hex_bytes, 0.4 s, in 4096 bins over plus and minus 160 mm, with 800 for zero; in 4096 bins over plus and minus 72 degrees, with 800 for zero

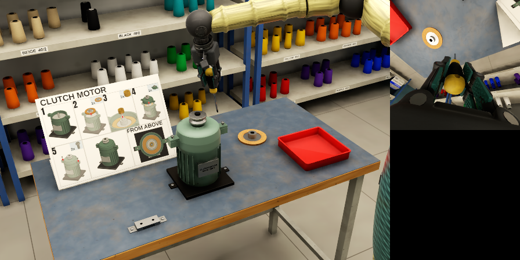R 37 631 1392, 15 94 29, -93 4 36, 31. Base. Camera 882, -2 52 86, 100 3 0

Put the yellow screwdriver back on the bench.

5CE9F0B8D93474FAEAFFF800800800
